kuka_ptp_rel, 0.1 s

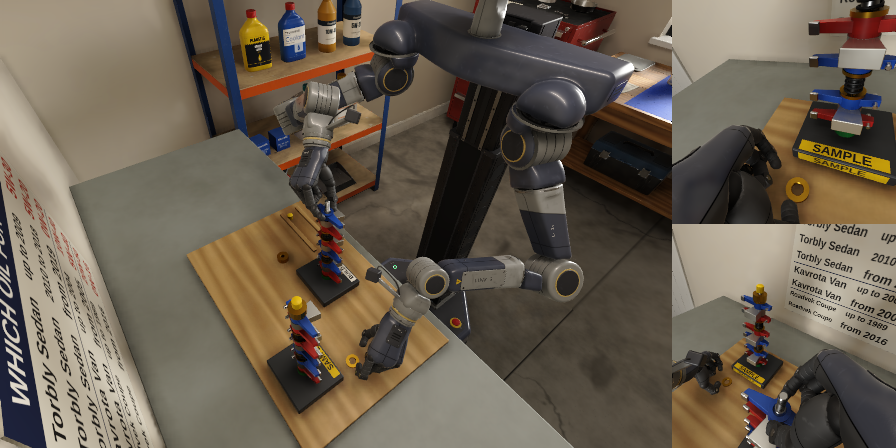R joints 31 66 -62 111 57 -81 62, 459 6 267, -11 46 -88, 98 22 0, 11, tips 15 28 124, 16 64 125, 6 45 63, -10 43 56, -22 42 51. L joints 71 36 -92 101 8 -61 82, 536 228 40, 30 -36 -88, -76 -64 0, 22, tips 16 -21 106, 17 -72 107, 6 -44 74, -10 -41 66, -21 -39 60. Torso joints 586. Base. Camera 792 462 808, -43 -55 -72, -79 61 1

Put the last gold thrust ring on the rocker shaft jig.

R: GRIP(0.0)
L: PTP_REL {A1 -0.27, A2 -0.06, A3 0.12, A4 -0.31, A5 -0.11, A6 0.16, A7 0.08}
L: GRIP(21.0)
L: SET_index({index_x -0.1, index_y 2.9, index_z -0.2})
L: SET_middle({middle_x 0.1, middle_y 1.3, middle_z -0.2})
L: SET_ring({ring_x -1.0, ring_y 0.3, ring_z -0.2})
